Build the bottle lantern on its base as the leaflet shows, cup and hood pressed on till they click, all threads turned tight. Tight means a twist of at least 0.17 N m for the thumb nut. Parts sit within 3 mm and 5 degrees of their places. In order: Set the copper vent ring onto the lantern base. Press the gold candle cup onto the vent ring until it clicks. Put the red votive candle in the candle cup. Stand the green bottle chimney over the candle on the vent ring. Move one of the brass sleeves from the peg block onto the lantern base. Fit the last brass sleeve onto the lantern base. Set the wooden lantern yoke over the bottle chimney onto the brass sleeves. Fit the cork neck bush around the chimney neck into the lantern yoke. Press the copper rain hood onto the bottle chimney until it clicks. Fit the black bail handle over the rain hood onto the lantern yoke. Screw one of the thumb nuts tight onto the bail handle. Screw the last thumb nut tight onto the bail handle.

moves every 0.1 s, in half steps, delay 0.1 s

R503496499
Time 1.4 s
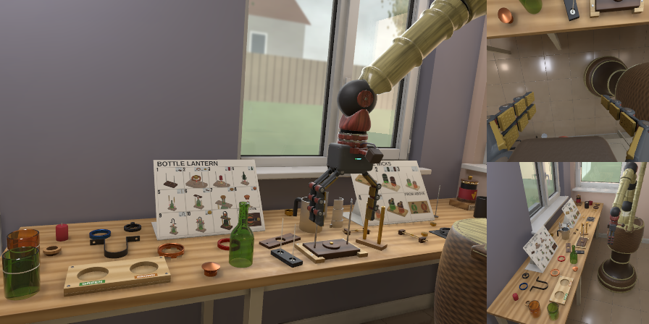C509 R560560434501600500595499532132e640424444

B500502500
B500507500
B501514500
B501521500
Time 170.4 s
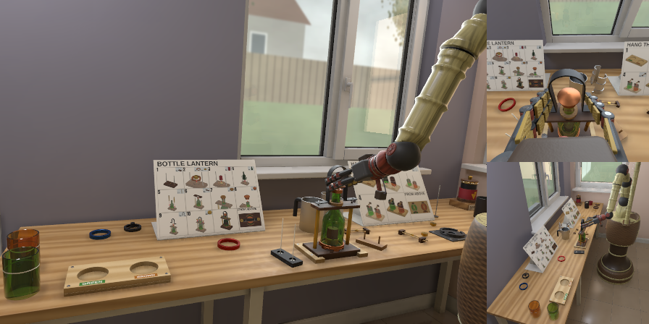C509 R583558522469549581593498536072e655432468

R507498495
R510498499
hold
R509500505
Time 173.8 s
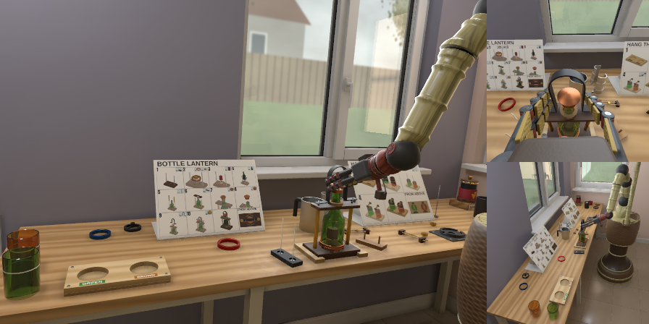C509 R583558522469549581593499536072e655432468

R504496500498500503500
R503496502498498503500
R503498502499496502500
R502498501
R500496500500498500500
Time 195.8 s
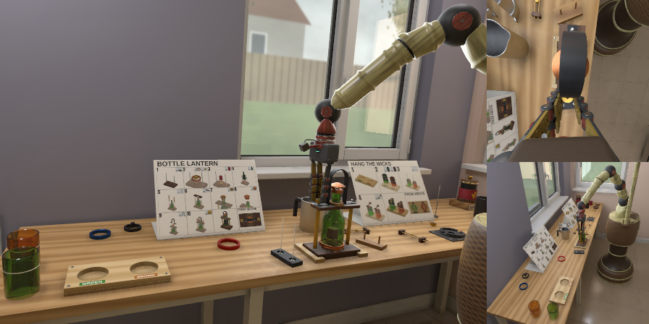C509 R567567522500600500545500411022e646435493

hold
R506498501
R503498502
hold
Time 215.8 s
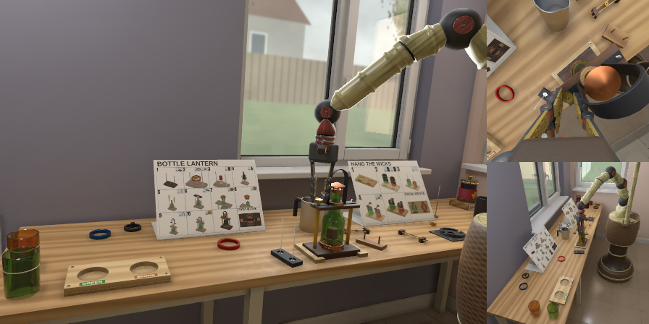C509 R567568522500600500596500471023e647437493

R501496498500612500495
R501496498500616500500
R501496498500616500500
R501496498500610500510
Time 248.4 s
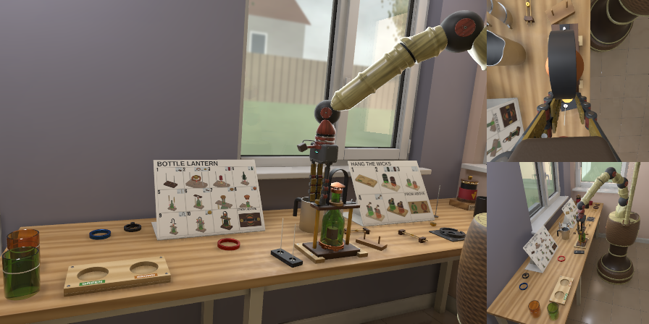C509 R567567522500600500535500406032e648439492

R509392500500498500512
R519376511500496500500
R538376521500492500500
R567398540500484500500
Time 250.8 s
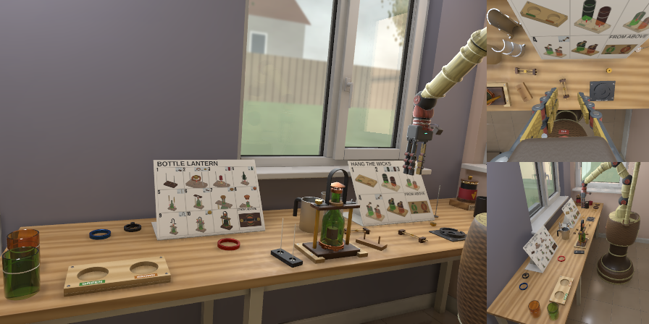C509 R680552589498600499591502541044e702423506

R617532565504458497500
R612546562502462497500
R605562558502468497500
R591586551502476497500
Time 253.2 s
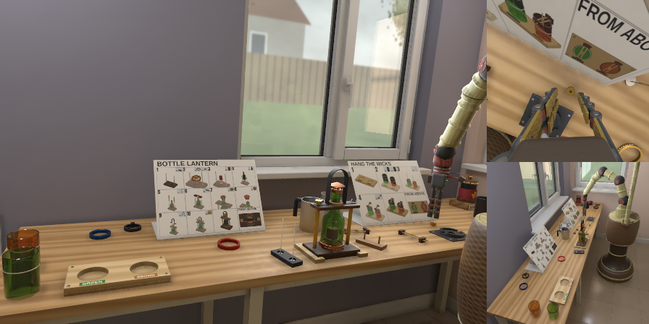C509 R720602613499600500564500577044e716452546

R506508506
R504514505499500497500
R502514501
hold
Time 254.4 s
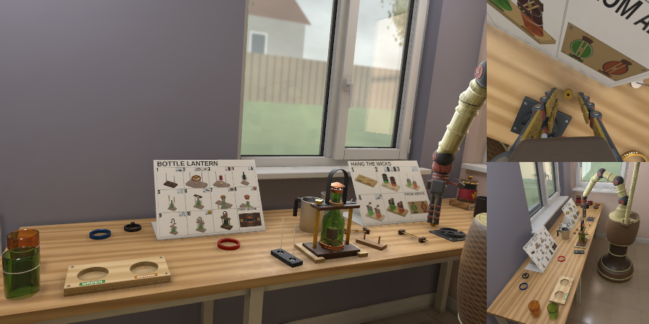C509 R721610614500600500564500577044e717457550

R499514497
R498504499502500501500
R499498497
hold
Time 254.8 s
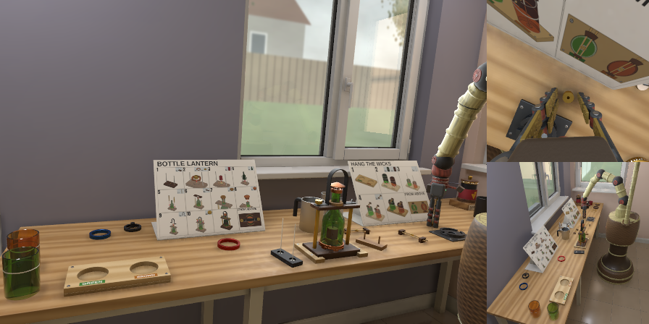C509 R721613614500600500564500577044e717460552

R499494497500500500470
R498496499
hold
hold
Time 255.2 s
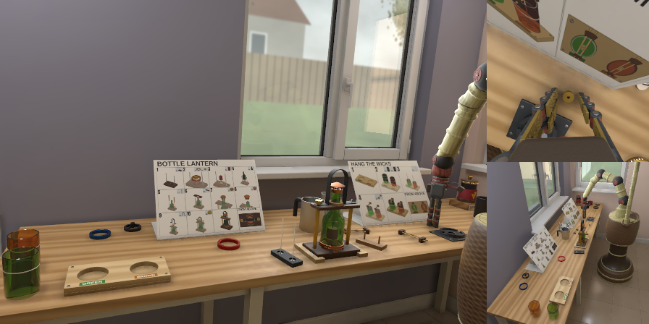C509 R721613614500600500564500577042e717460552

hold
hold
hold
hold
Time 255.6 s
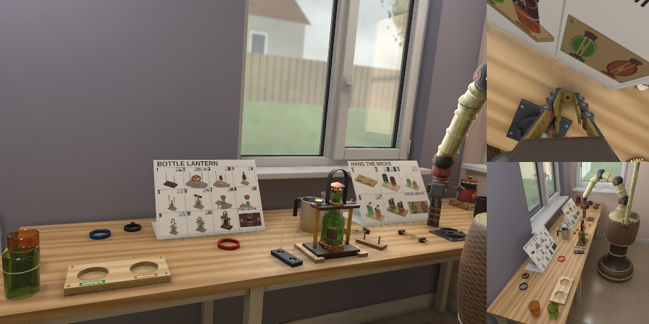C509 R721613614500600500564500577024e717460552

hold
hold
hold
hold
R499476497
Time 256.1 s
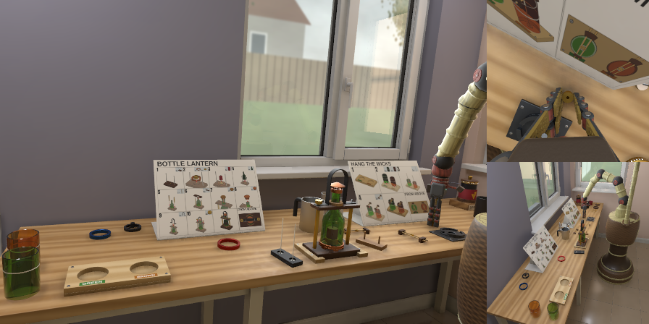C509 R721613614500600500564500577023e717460552

R499452497
R500418500
R499398497
R500378500
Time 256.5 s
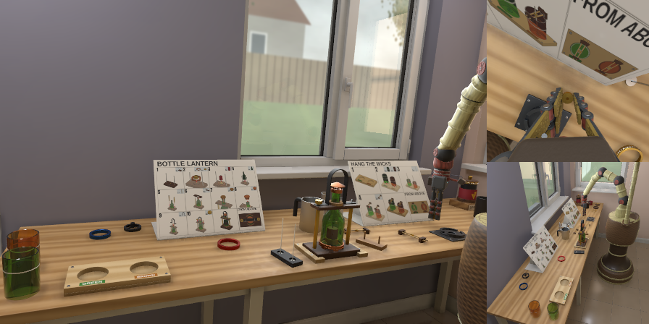C509 R721602614500600501564500577022e717454548

R497370496
R489368491
R477372485498498499500
R457382471498492499500
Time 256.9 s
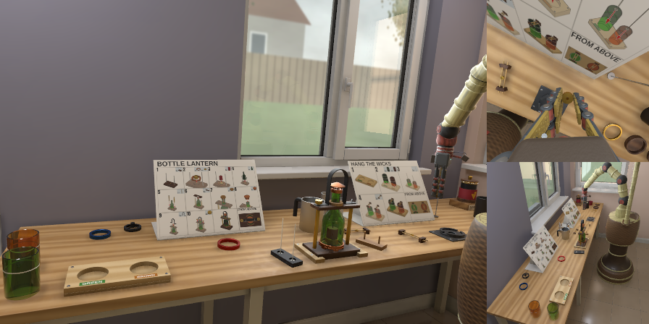C509 R720576613500600501564499577022e715440535

R436396459497488501500
R415420443497484501500
R401444436499480502500
R393466429499474502500
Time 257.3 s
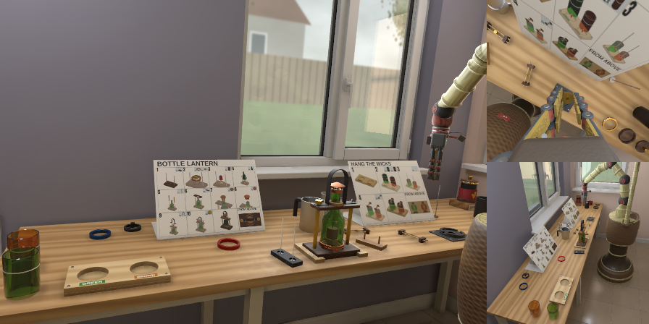C509 R706557604500600501557499582022e710429520

R391480428499470502500
R390488427497468501500
R390492427497468501500
R391492425499466502500
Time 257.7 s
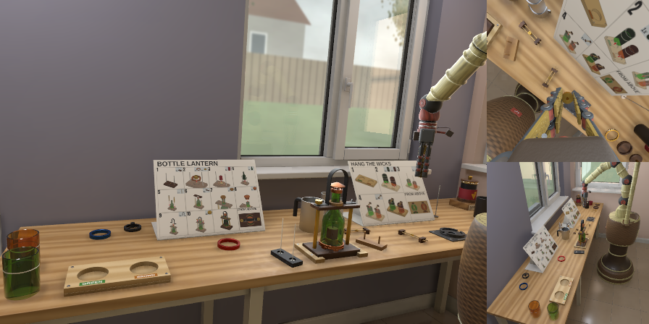C509 R684554590501600501539499592022e703424508

R392490426498464503500
R392490426498462503500
R392492426498462503500
R392492426499462502500
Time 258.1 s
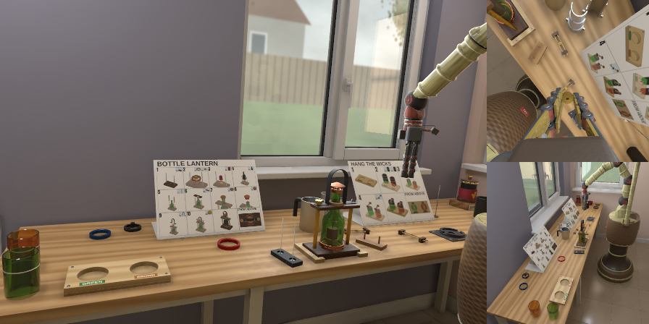C509 R661552575501600501514499599022e698422499

R391490428497464501500
R392490426497464501500
R392492426498464503500
R391492428498466503500
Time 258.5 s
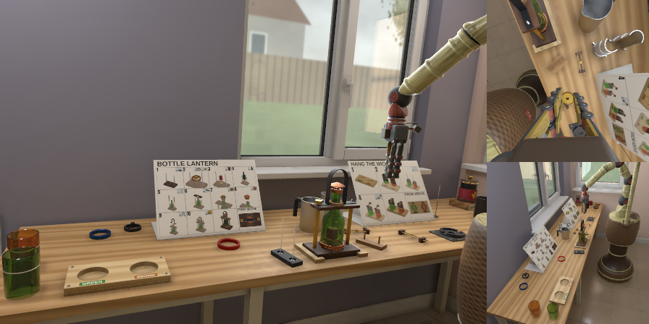C509 R639551560501600501489499599022e692421494

R391490428498468503500
R391490428498470503500
R392492426498472503500
R396492428497476501500
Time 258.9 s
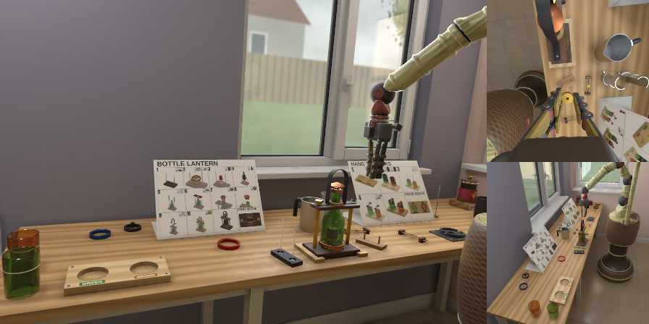C509 R614549544500600501465499594022e683422491

R405496436499482502500
R434514454499488502500
R465532472
R488534489498496503500
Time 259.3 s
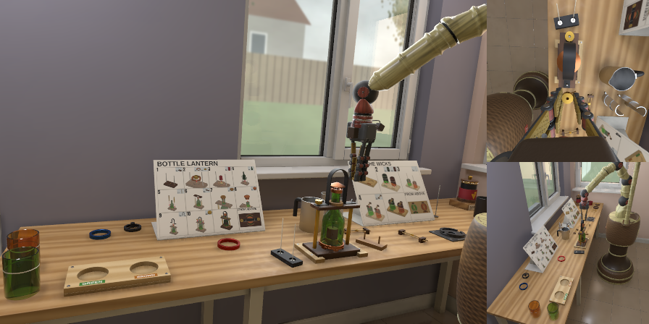C509 R599552534501600501457500590022e674425491

R497524496
R503510499
R504502497
hold
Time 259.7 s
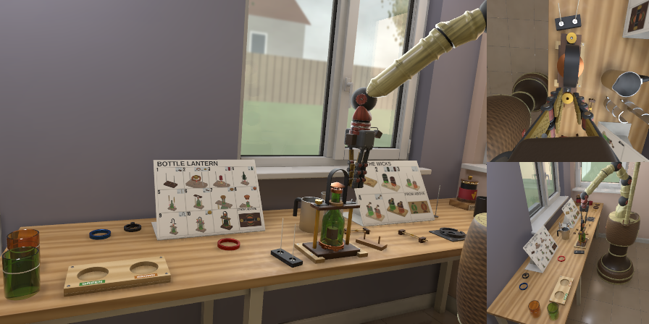C509 R599556534500600500456500590022e673426491

hold
hold
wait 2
R504496500
hold
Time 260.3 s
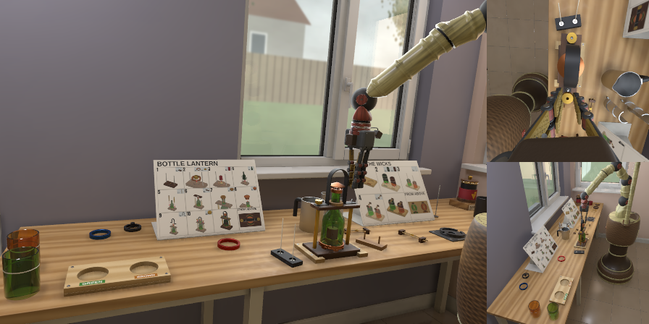C509 R599556534500600500456500590022e673426491

hold
hold
R503498499
R503502499
R503506499
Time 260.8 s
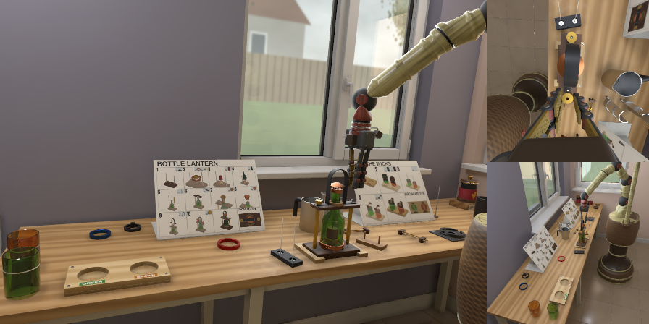C509 R599556534500600500456500590022e673426492

R503508499
R503508499
R503508499
R503508499
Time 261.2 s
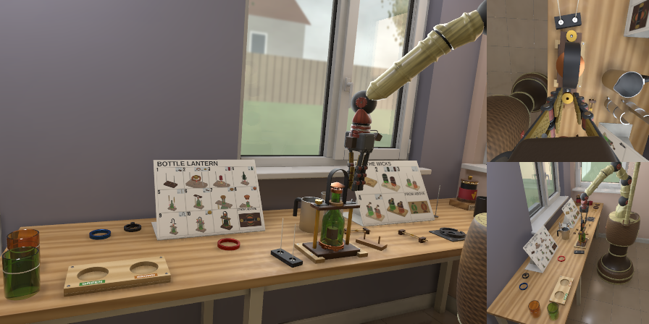C509 R599559534500600500456500590022e672427492

R503510499
R503508499
R504508497
R504506497
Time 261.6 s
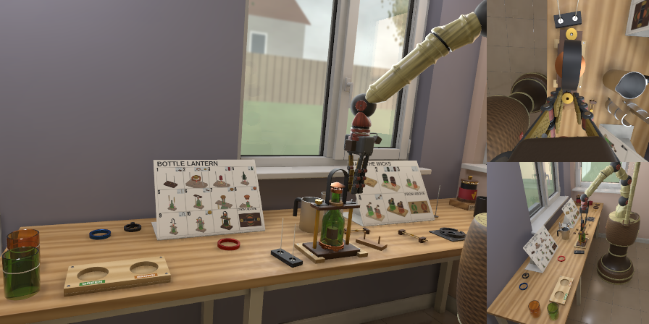C509 R599561534500600500456500590022e671428493

R504506497
R501506498
R501506498
R501506498
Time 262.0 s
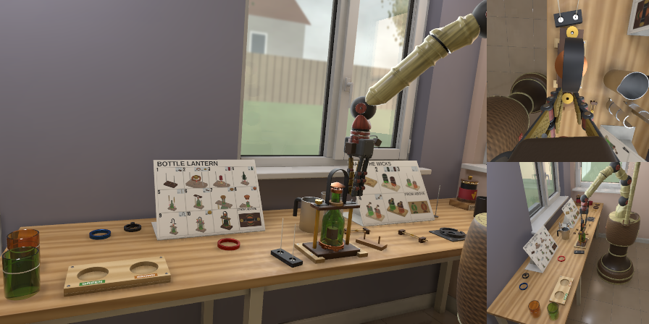C509 R599564534500600500456500590022e670428493

R503504499
R503504499
R503504499
R503504499
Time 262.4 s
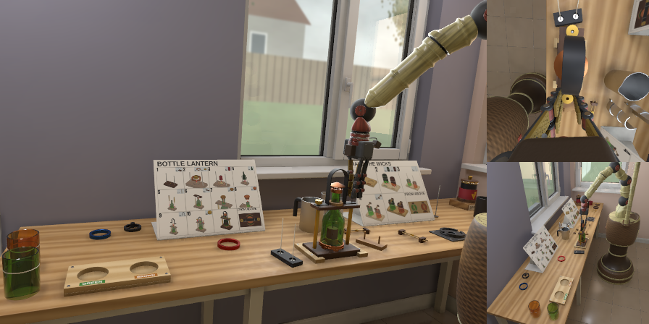C509 R599565534500600500456500590022e669429494

R503504499
R503504499
R504506497
R504508497
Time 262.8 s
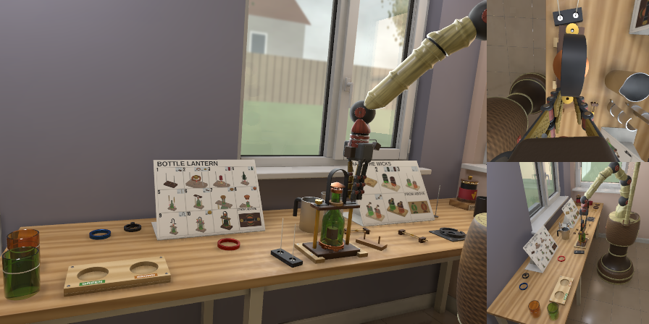C509 R599567534500600500456500590022e668430494

R504506497
hold
hold
R503498499500516500500
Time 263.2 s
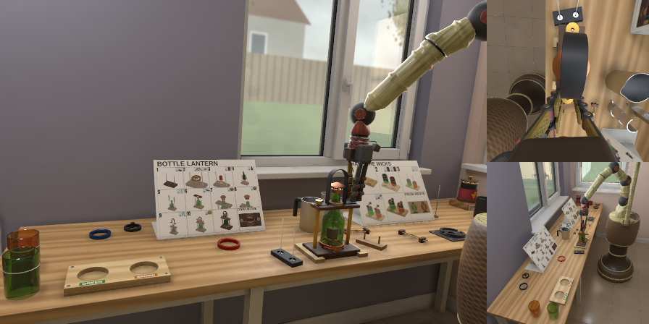C509 R598568534499600500456500590022e668430495

R503498499500532500500
R503498499500540500500
R503498499500540500500
R502496501500540500500
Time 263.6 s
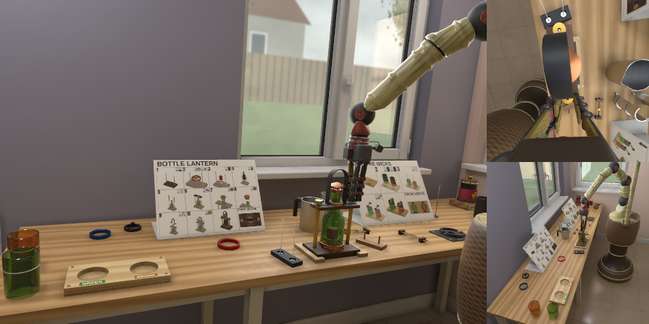C509 R599568534500600500476500597022e667430495

R502498501500538500510
R503498499500524500507
hold
hold
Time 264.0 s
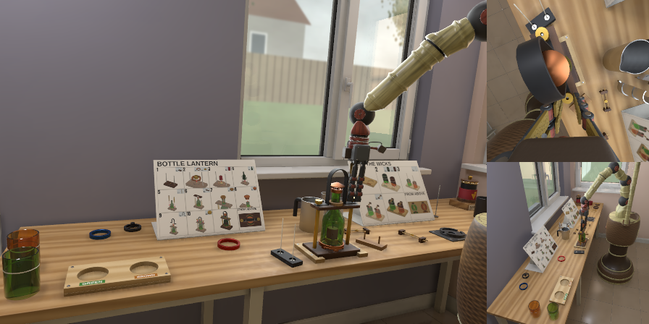C509 R599568534500600500497500600029e667430495

R503494499500492500500
R504494497500454500500
R504494497500412500500
R504496497500388500500
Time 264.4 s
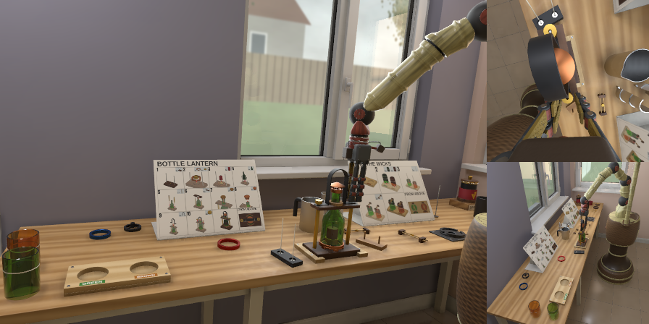C509 R599568534500600500476500597029e667430495

R503496499500386500500
R503496499502386501500
R503496499502394501490
R504496497500430500500
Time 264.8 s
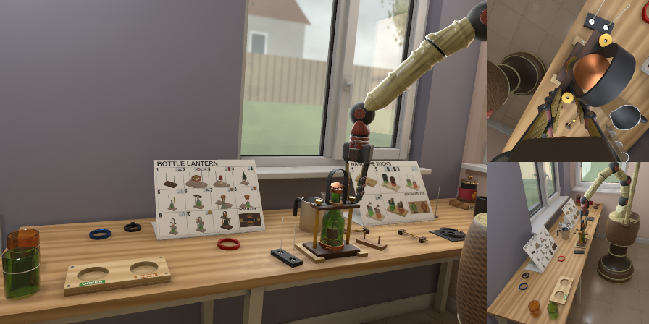C509 R599568534500600500413500549029e668430495

R503496499500470500500
hold
hold
R504498497500500500500
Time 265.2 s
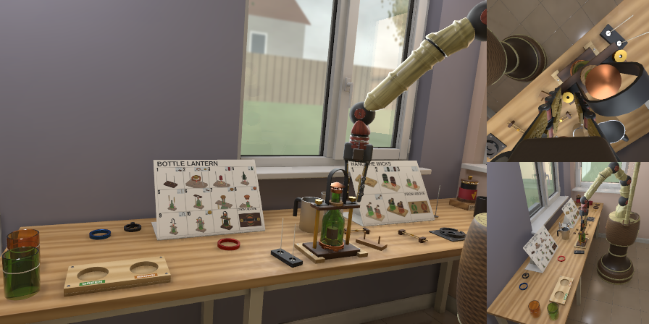C509 R599568534500600500404500529026e668430495

R504498497
hold
R504498497500500500495
hold
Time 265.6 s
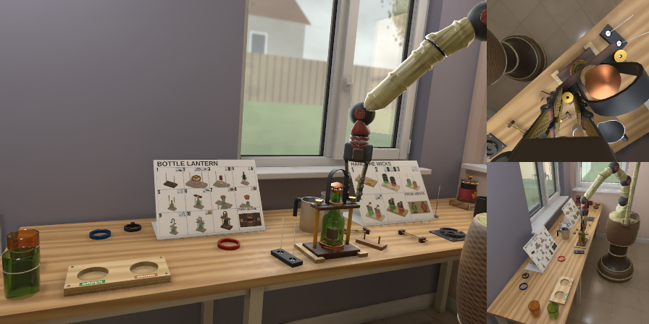C509 R599568534500600500404500529023e668430495

hold
R504498497500546500500
R504498497500592500500
R504498497500616500500
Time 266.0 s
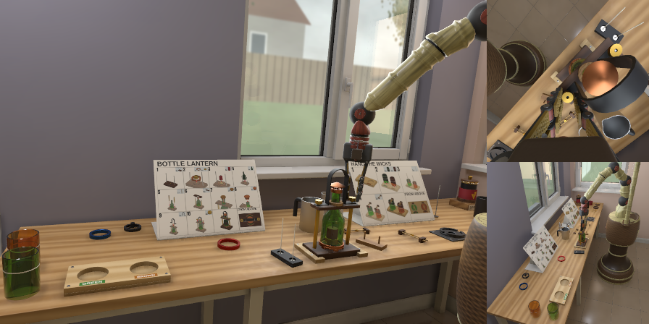C509 R599568534500600500412500548023e668430495

R504498497497616501500
R503496499497616501500
R501496498499608502510
R501496498500568500506
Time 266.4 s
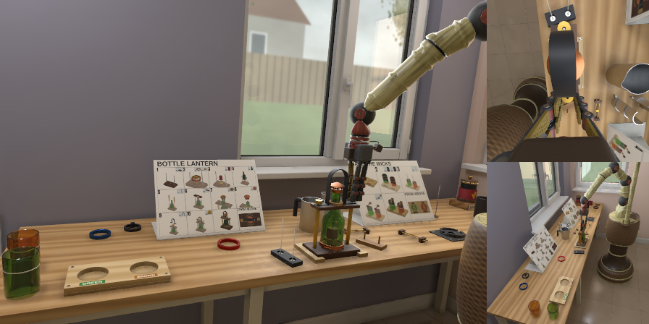C509 R599568534500600500476500597023e668430495

R501496498500518500500
R501496498500458500500
R503496499500412500500
R503498499500390500500
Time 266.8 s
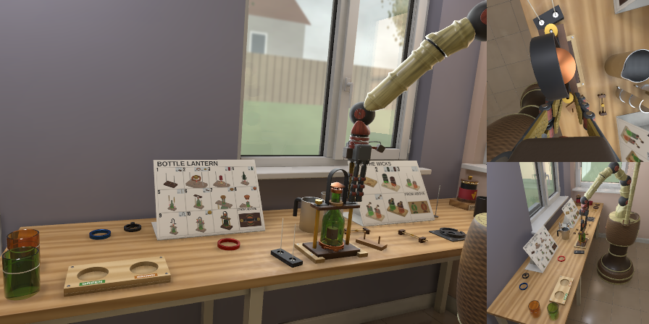C509 R599568534500600500476500597029e668430495

R503498499500386500500
R503496499502386501500
R503496499502394501490
R503496499500430500500
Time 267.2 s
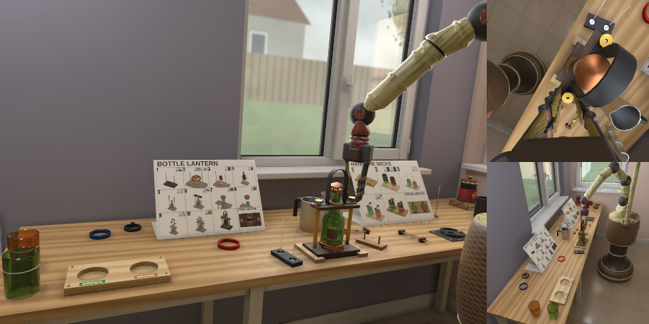C509 R599568534500600500413500549028e668430495

R503496499500478500500
R504496497500540500500
R504496497500588500500
R505496498500612500495
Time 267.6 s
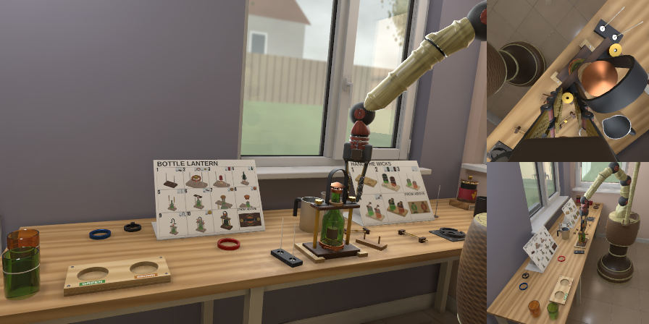C509 R599568534500600500412500548023e668430495

R505496498500618500500
R504496497499618502500
R504496497499610502510
R503496499498568499506
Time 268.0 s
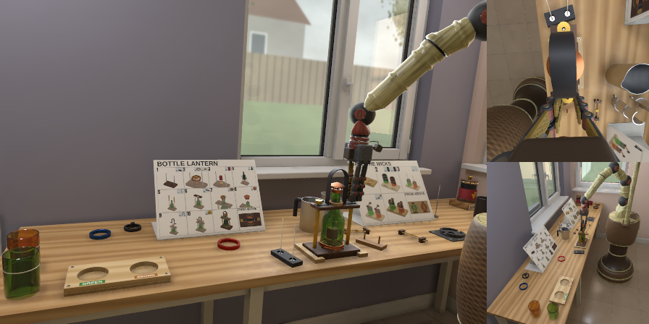C509 R599568534499600501476499597023e668430494

R503496499498516499500
R503496499500456500500
R503496499502412501500
R503498499500392500500
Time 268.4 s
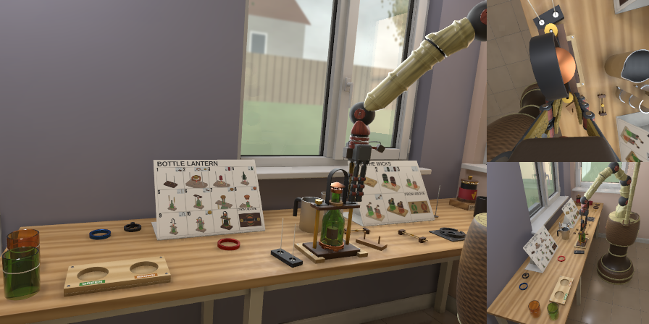C509 R599568534500600500475500597028e668430495

R501498498500388500500
R501498498500386500500
R503496499502392501490
R504496497502430501500
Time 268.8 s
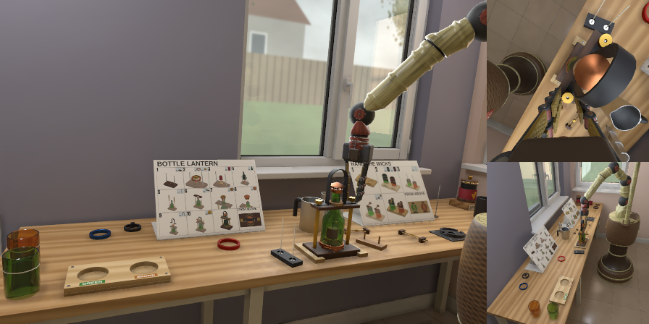C509 R599568534500600500413500549028e667430495

R504496497500478500500
R504496497500540500500
R503496499500588500500
R503496499500612500495
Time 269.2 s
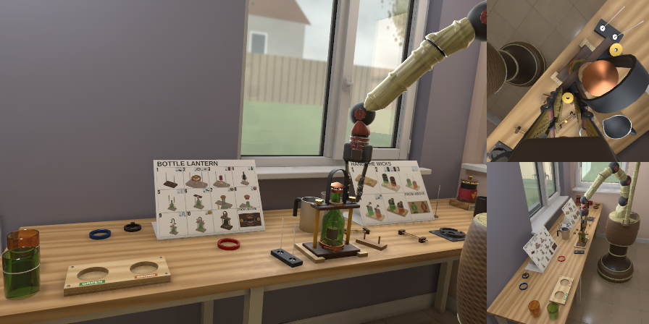C509 R599568534500600500418500557023e668430495

R503496499499612502500
R503496499499586502500
R503496499500558500500
R503496499500542500500
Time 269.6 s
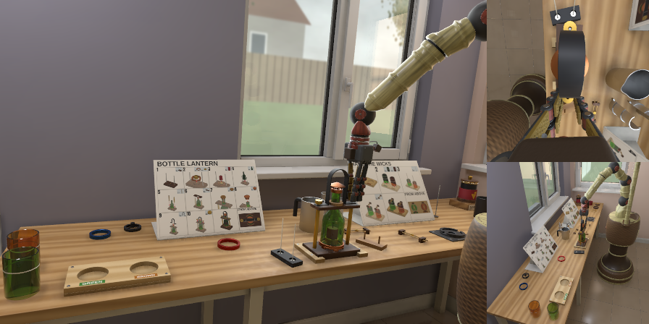C509 R599568534500600500467500594023e668430495

R503496499500538500500
R503496499499538502500
R503496499499536502510
R503496499500520500506
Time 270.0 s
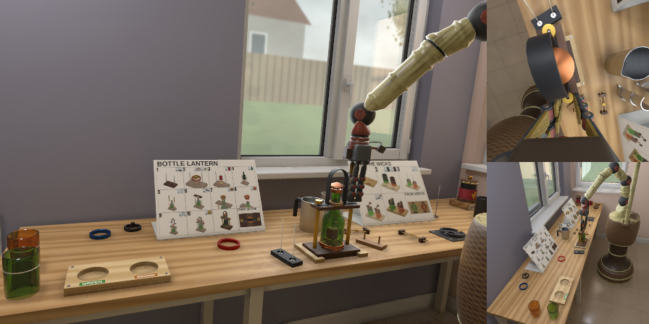C509 R599568534500600500491500600023e668430495

R503496499500498500500
R503496499500454500500
R503496499500412500500
R501496498500390500500
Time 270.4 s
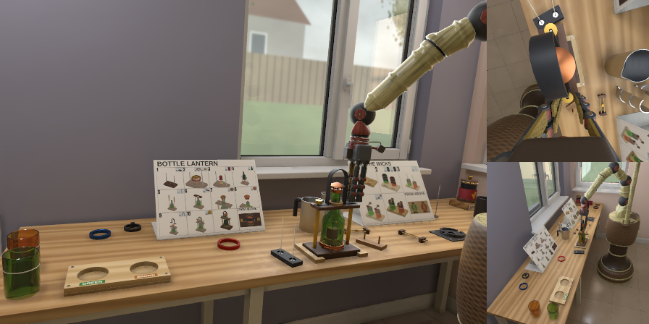C509 R599568534500600500476500597029e668430495

R501496498500386500500
R503496499503388499500
R503498499503394499490
R504498497500430500500
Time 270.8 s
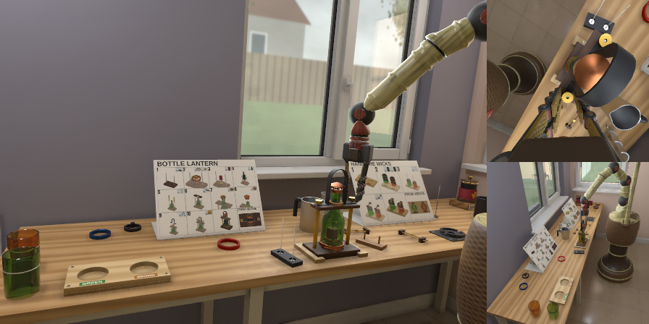C509 R599568534500600500413500550029e668430495

R504496497500470500500
R503496499
R504496497500498500500
hold
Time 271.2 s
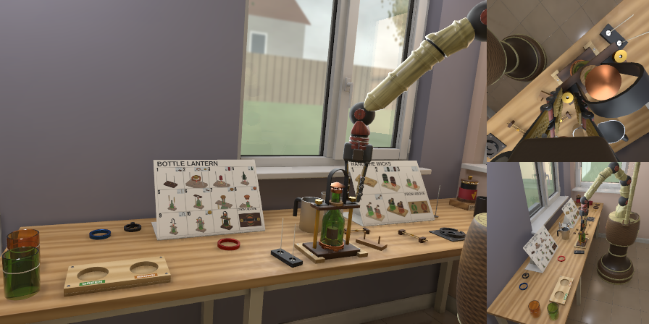C509 R599568534500600500404500529023e668430495

R504496497500500500495
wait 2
R504496497500548500500
R504496497499594502500
R505496498499616502500
